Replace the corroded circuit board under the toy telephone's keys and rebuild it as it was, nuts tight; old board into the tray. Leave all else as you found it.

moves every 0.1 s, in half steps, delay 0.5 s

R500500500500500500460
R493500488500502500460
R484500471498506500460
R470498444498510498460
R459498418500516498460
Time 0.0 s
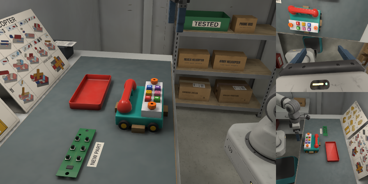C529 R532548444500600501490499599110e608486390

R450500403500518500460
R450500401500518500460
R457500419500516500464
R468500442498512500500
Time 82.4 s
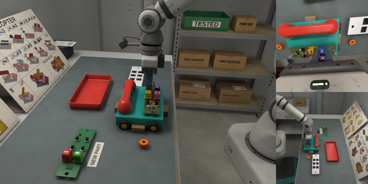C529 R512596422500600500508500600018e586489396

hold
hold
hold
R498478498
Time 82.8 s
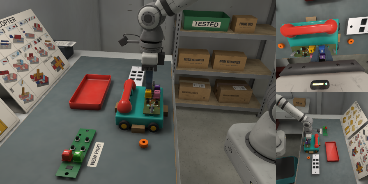C529 R512594422500600500508500600018e587489396

R491458491
R464458464
R434474436
R415490419500502500500
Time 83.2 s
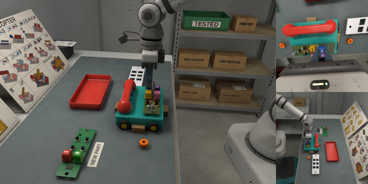C529 R512592422500600500508500600018e588489396

R412498415500502500500
R412500413
R410502412
R410502412
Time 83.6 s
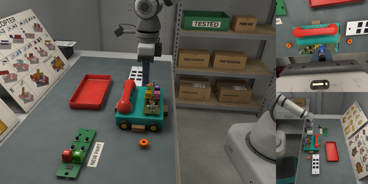C529 R507585417500600500508500600018e589489395

R410502414
R410506416
R415518419
R434550436500502502500
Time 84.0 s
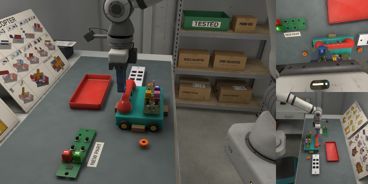C529 R488584399501600501509499600018e575492392

R455578457
R479576479
R494556494498500500500
R502528500
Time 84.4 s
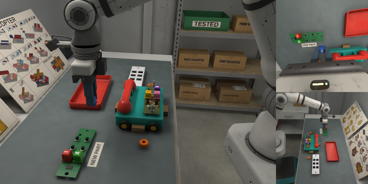C529 R469585381500600500509500600018e559500386

hold
hold
hold
hold
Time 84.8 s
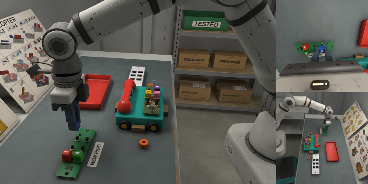C529 R460599373500600500510500599018e547509382

R502512502
R502524502500502500500
R500530500
R500530500
R502530500
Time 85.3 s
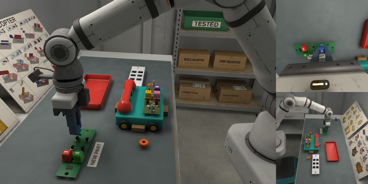C529 R461601373500600500510500599018e546509382

R502528500
R502524500
R502522500
R502514500
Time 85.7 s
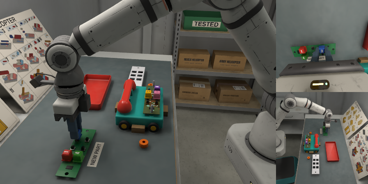C529 R461607373500600500511500599018e544511382

R502506500
R502504500
hold
hold
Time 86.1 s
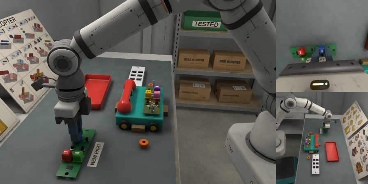C529 R461608373499600500511500599018e544511382

R500500500500500500500
hold
hold
hold
R500500500500500500510
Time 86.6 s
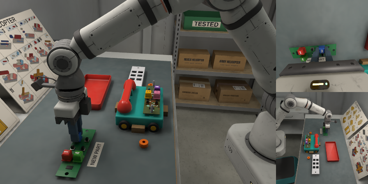C529 R461608373500600500511500599018e544511382

R500500500500500500508
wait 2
R500490500
R500468500
R504438504
R513404509
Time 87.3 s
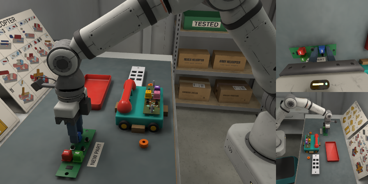C529 R461608373500600500511500599028e544511382

R530396526500498500500
R561424552
R589460574
R600484584
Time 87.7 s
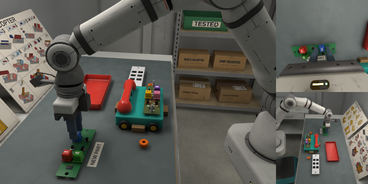C529 R461601373500600500511500599026e547509382

R604496587
R604500587502498498500
R604498587
R602498588
